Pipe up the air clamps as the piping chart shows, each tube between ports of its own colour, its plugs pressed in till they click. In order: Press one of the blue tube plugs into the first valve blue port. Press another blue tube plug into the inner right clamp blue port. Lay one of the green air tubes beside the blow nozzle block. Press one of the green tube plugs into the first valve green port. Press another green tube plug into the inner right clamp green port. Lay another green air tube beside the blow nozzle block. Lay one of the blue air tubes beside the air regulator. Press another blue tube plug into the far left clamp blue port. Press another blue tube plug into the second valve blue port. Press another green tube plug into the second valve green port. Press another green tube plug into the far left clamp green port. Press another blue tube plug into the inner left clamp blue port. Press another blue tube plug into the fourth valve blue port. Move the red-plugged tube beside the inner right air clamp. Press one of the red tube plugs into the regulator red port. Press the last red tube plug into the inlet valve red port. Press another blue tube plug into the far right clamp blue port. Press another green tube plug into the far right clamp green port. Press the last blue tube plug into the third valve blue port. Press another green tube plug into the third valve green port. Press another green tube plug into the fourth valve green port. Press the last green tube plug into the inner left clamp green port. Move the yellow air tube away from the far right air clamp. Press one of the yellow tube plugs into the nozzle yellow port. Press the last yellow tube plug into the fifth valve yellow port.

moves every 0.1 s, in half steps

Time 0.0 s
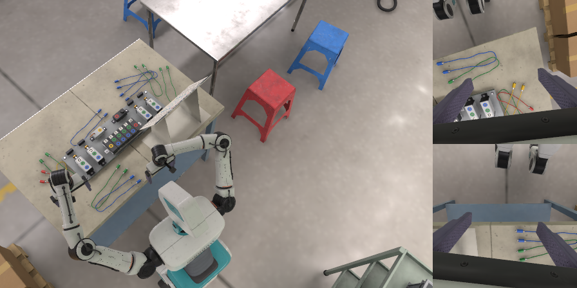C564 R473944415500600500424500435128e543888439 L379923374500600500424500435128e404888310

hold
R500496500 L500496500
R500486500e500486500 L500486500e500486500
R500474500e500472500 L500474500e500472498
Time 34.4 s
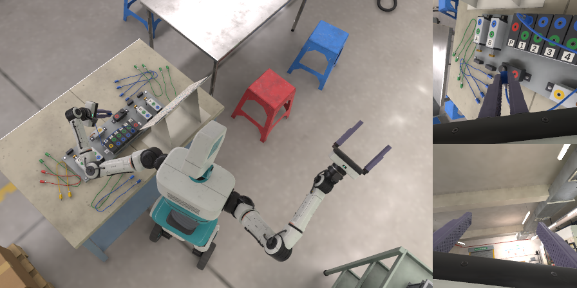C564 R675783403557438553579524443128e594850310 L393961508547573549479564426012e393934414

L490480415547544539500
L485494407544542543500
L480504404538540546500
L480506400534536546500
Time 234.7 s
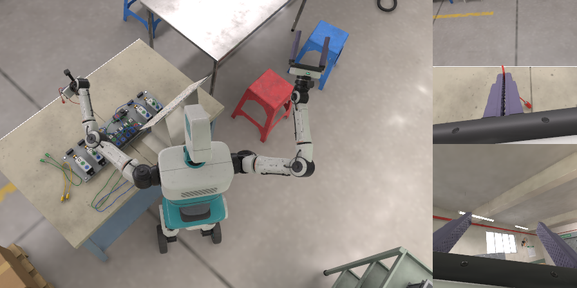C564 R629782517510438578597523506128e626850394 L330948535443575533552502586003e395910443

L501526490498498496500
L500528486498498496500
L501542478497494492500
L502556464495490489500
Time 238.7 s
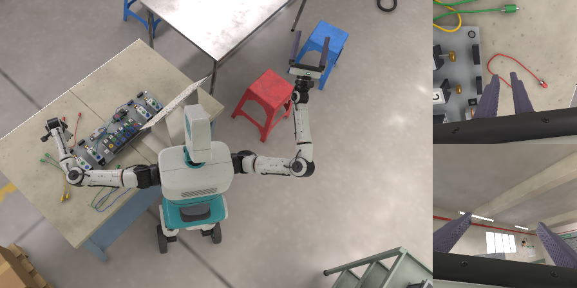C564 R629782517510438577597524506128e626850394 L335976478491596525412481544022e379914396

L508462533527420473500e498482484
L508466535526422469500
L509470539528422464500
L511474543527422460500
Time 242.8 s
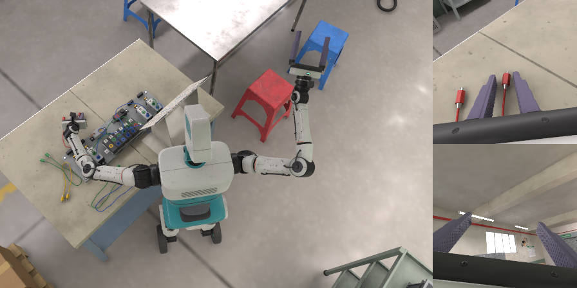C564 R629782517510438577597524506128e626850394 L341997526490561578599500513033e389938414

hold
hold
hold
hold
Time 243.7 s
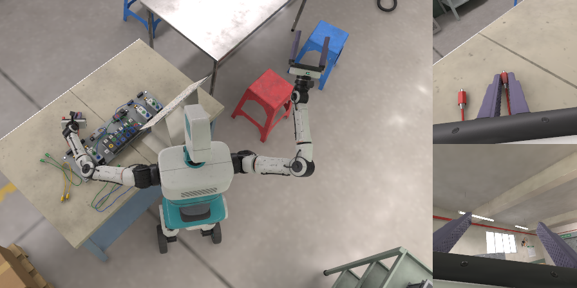C564 R629782518510438578597523506128e626850394 L341994526490562578599502511014e388936413

L525430503488542534500e479458493
L541432505485556542500
L557426507485556542500
L571422507487550540500
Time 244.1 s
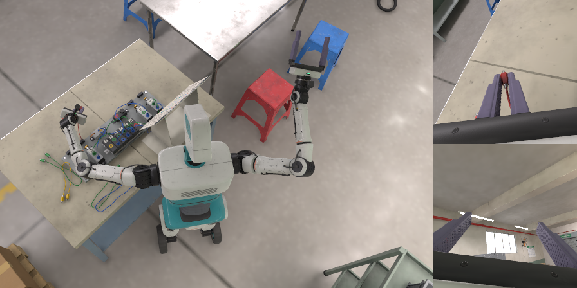C564 R629782518510438578597524506128e626850394 L349978527499568573592529474014e384927411

L577420507487546540500
L579424506487546540500
L581432504487548544500
L581444500488550548500
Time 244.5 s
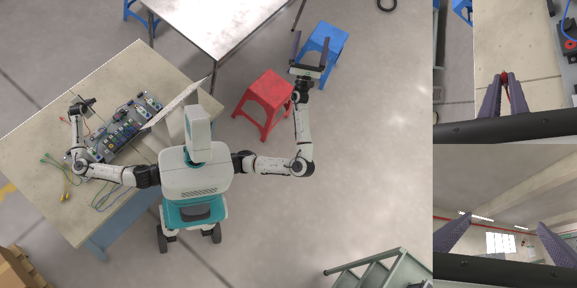C564 R629782518510438578597524506128e626850394 L366962528500575566564551442014e382920411

L578458496488554552500
L576478493487556556500
L569494489487558558500
L563506486487560558500
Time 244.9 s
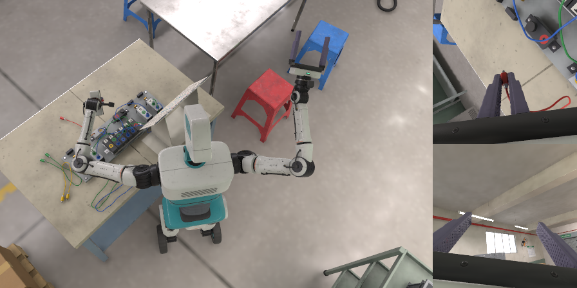C564 R629782518510438578597524506128e626850394 L383956527493580559509560420014e382918413

L556516483487562558500e498490502
L552524482487564558500
L544532482487564558500
L536540483487566558500
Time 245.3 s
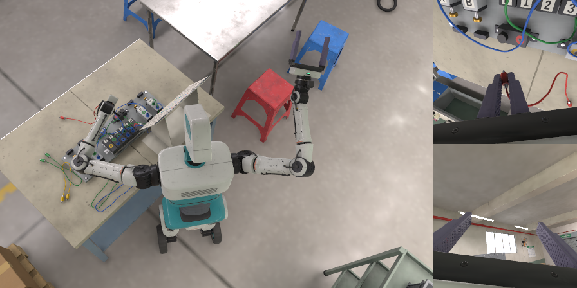C564 R629782517510438578597524506128e626850394 L394961523484581557447542426014e382917414

L529544486487568556500
L519546492486564550500
L508552497487556544500
L504554500490540531500
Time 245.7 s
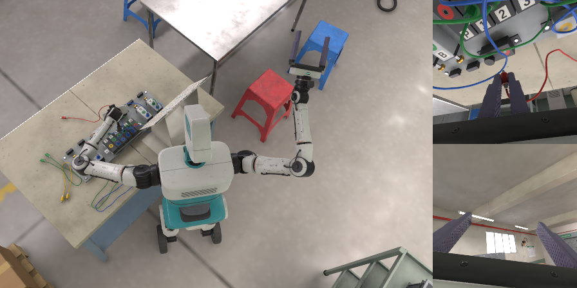C564 R629782517510438578597524506128e626850394 L398971521481580557409507460014e382919413

L502550500496518515500
L500536500
L498516498500500500500
hold
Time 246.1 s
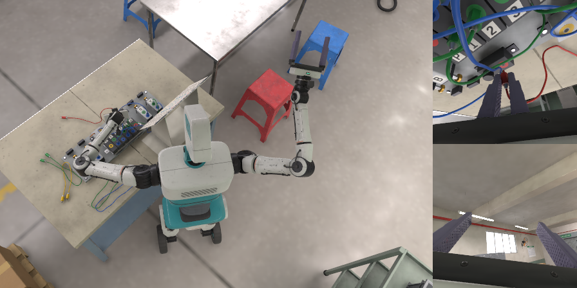C564 R629782518510438578597524506128e626850394 L398979521480579557406500467014e382921413

hold
hold
L500510502499500506500
L500520502497500510500
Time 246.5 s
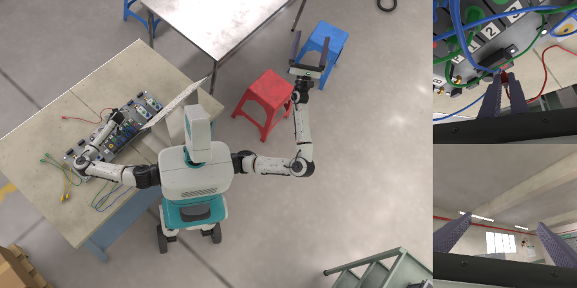C564 R629782517510438578597524506128e626850394 L398980521478579557405497467014e383921414

L502522500499500508500
L502518500
L500514498498500500500
L500514498
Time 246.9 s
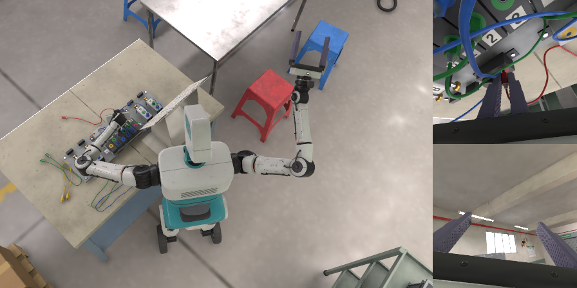C564 R629782517510438577597524506128e626850394 L399983521476579557406495467014e383923415

hold
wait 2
L500518498496500499500
L500526496494500499500
L501532496494500497500
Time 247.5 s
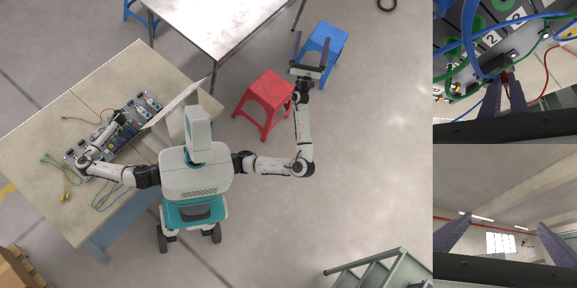C564 R629782517510438577597524506128e626850394 L399984521476579557406494467014e384924415

L501538496492500497500
L501542494
L501548494489500495500
L501548492489500495500
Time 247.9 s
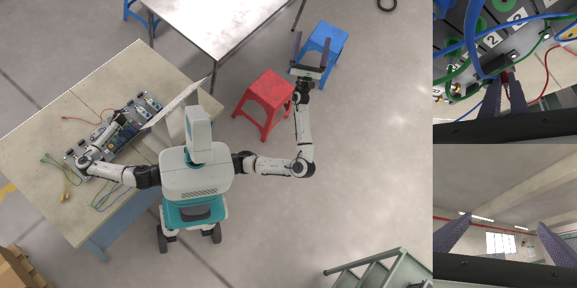C564 R630782516510437577597524506128e626850394 L399984521476579556406494467014e384924416

Le503502508
hold
L501544492
L499532494494500497500
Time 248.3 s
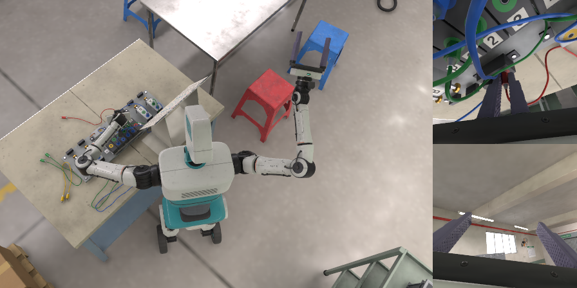C564 R630783517510437577597524506128e626850394 L399984521476579556406494467014e384923416

L500518496498500498500
L498508498498500498500
L498502500498500500500
hold
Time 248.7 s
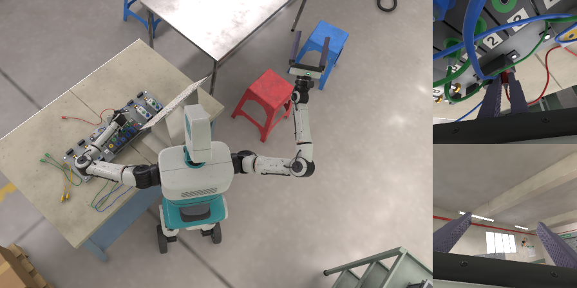C564 R629782517510438578597524506128e626850394 L399984521476579557406495467014e383923415

hold
hold
L500510498496500499500
L500516496494500499500
hold
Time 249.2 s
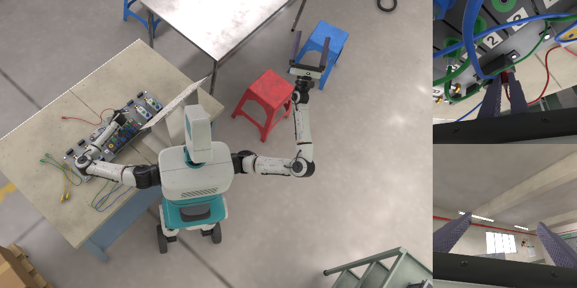C564 R629782517510438577597524506128e626850394 L399984521476579556406494468014e384923415

L499518494
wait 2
L499526494494500497500
L499532494
L499540494492498497500
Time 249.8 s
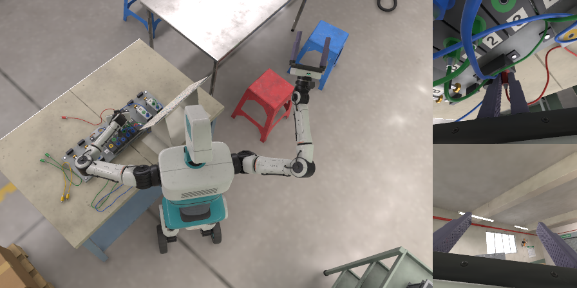C564 R630782517510437577597524506128e626850394 L399984521476579557405495468014e384923415

L501546492490498497500
L501548492490500497500
hold
hold
L499550494483500494500
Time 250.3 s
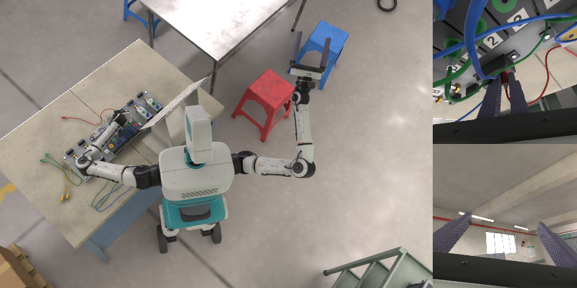C564 R630782516510437577597524506128e626850394 L399984521476579557406495467014e384923415

L499552494479500493500
L500554496477500493500
L500556496477500493500
L499556494481500494500
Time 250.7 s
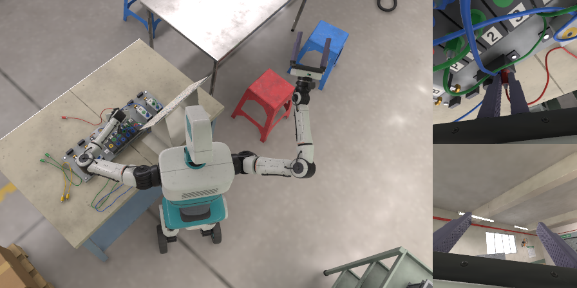C564 R630782516510437577597524506128e626850394 L399985522478584550406495468014e385923419

L499556494485500496500
hold
hold
L499556494493500493500
L497556492501500492500
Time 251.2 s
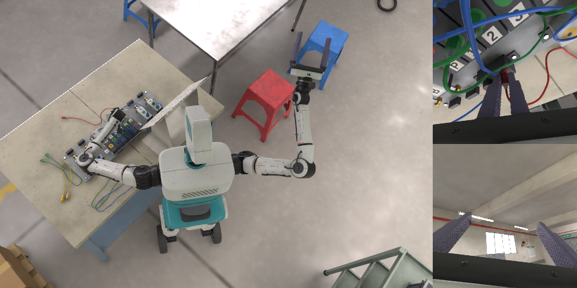C564 R630782516510437577597524506128e626850394 L399985522479584551406496468014e384923419

L497558490505500491500
L499558490503500492500
L499556490497500492500
hold
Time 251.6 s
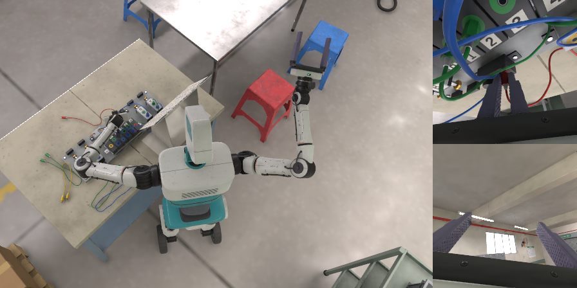C564 R630782516510437577597524506128e626850394 L398985521482578560405503468014e383923412

hold
hold
hold
hold
L499532492492498499500
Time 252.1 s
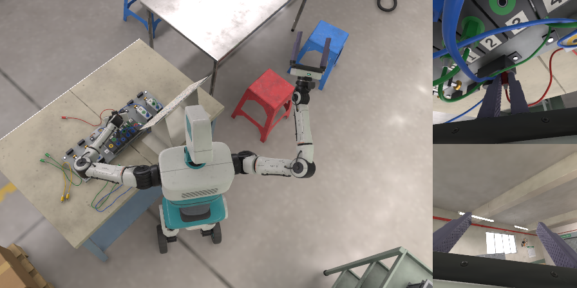C564 R630782516510437577597524506128e626850394 L398985521482578560405503468014e383923412

L497514494494498499500
L498502496496498499500
L498494498498500500500
L498492498
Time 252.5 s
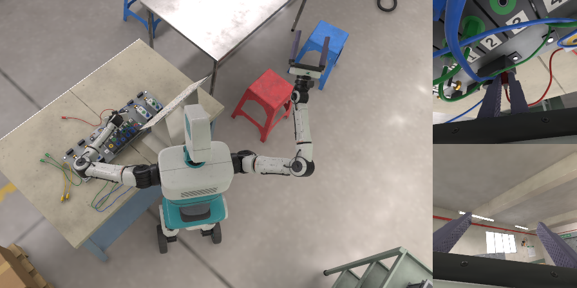C564 R629782518510438578597524506128e626850394 L398985521482579559405503468014e383923412

hold
hold
L500498498
hold
L500498498500500500500
hold
L500500500
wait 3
L500500500500500500510
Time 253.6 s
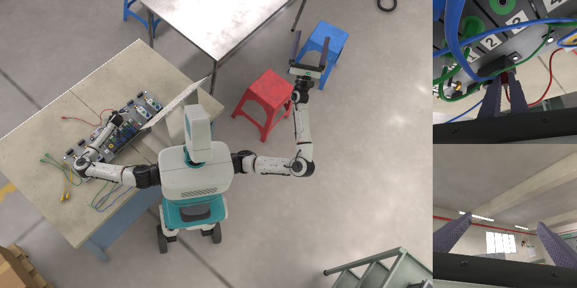C564 R629782518510438578597524506128e626850394 L398985521482579559405502468014e383923412

L500500500500500500508
hold
hold
hold
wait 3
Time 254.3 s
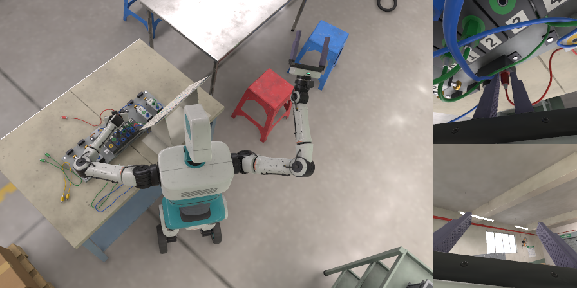C564 R629782517510438578597524506128e626850394 L398985521482579559405502468022e383923412

L501492496
L505466477500498500500
L509434459
L515412444500500500500
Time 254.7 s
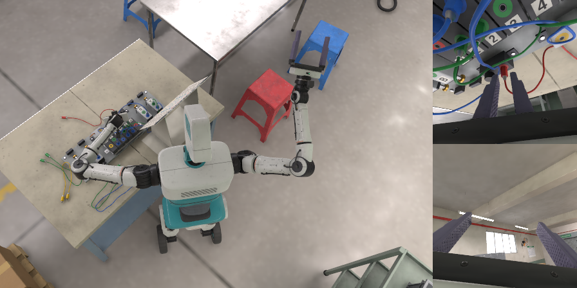C564 R629782518510438577597524506128e626850394 L400975515481579559406502467022e381919409

L520402435499504504500
L518398433494512515500
L509400440488524530500
L483410460481536543500
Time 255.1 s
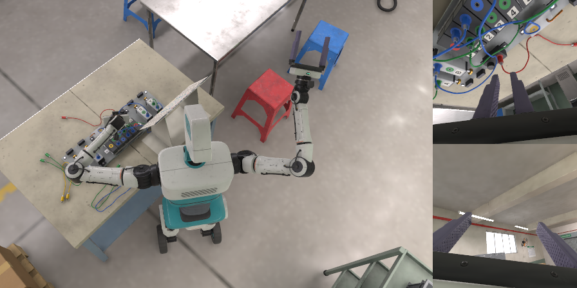C564 R629782517510438577597524506128e626850394 L402953502476578557403486480022e378910400

L457426481476544551500
L430446503474546552500
L413464517472542548500
L402480522471538544500
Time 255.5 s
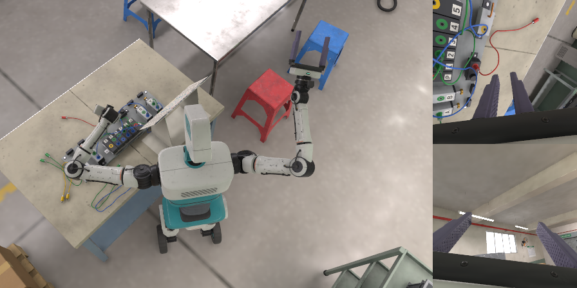C564 R629782517510438578597524506128e626850394 L386942503465579551415451517022e378907402

L396490525473536542500
L390498526473534540500
L390508526468532538500e503500526
L394524525465532541500e504498530
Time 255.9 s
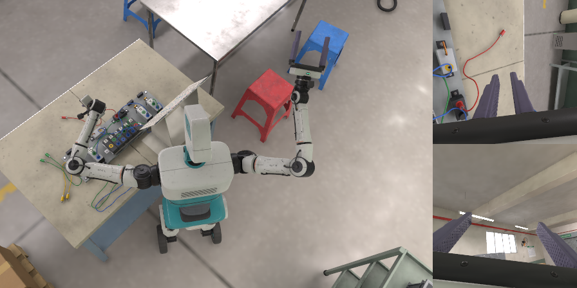C564 R629782517510438578597523506128e626850394 L363943508455578543439438550022e379907406

L402540522463534543500e506504532
L414558521461536543500e508514535
L428576517457536544500e511520537
L441588513455536544500e513528537
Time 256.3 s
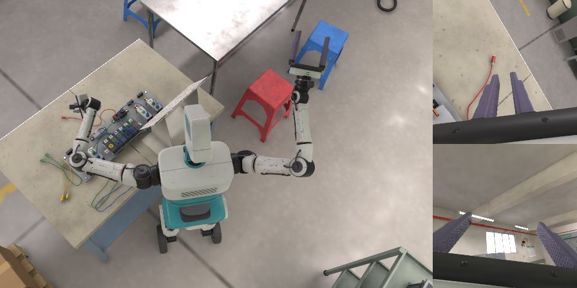C564 R629782517510438578597523506128e626850394 L345957512441574532476446580022e380909414

L453590512455536544500
L461586511453540544500
L469576510449544545500
L479562507449544545500
